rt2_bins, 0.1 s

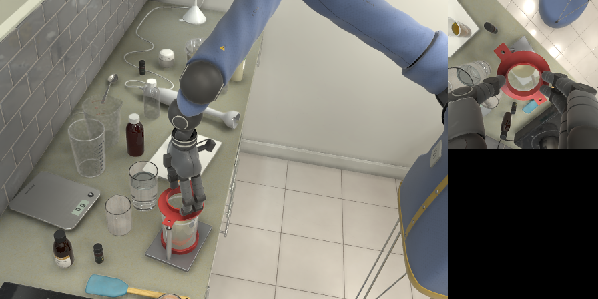R 745 55 1104, 1 0 -100, -63 78 -1, 69, tips 0 -46 176, 15 45 178, -15 45 178. Base. Camera 559 892 2022, 8 -75 -66, -98 -18 8

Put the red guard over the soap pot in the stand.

0 128 128 127 128 128 128 164 128 128 128 128 128 128 128 128 128 128 128 128
